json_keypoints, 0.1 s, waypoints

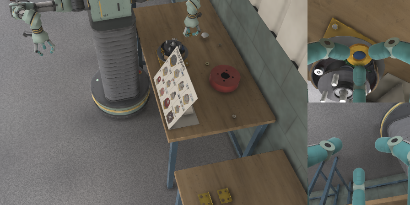R 380 -449 272, 0 0 -100, -64 77 0, 50, tips 0 -33 147, 29 16 147, -29 17 147. L 335 493 161, 0 1 -100, 50 87 1, 27, tips 0 22 132, 18 -10 132, -19 -10 132. Base. Camera 1843 -153 1518, -59 15 -80, 25 97 0
{"right": {"points": [379.7, -449.1, 391.7, 402.3, -476.2, 271.8, 357.4, -422.7, 271.6], "thumb": [0.0, -32.8, 146.7], "index": [28.6, 16.4, 146.8], "middle": [-28.5, 16.8, 146.9]}, "left": {"points": [334.2, 492.3, 281.1, 346.3, 513.7, 161.3, 322.8, 473.2, 160.9], "thumb": [0.0, 22.4, 132.3], "index": [18.2, -10.3, 132.2], "middle": [-18.7, -9.6, 132.5]}, "base": [0.0, 0.0, 0.000]}

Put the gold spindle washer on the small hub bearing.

{"right": {"points": [378.4, -449.5, 392.2, 401.5, -476.0, 272.2, 356.8, -421.9, 272.2], "thumb": [0.0, -33.6, 146.9], "index": [28.3, 16.8, 146.9], "middle": [-28.0, 16.8, 146.9]}, "left": {"points": [348.2, 427.7, 301.1, 360.1, 438.9, 181.2, 337.0, 416.8, 181.1], "thumb": [0.0, 20.8, 130.8], "index": [15.8, -9.4, 129.8], "middle": [-15.2, -7.2, 130.4]}, "base": [-0.2, 0.0, 0.000]}
